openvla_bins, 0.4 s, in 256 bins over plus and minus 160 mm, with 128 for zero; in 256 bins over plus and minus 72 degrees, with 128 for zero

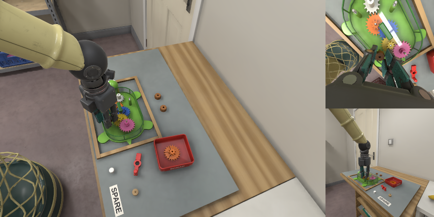R -178 28 599, -5 58 82, 83 48 -28, 23. Camera 594, 6 -58 -81

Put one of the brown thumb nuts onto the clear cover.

128 127 128 126 140 146 0
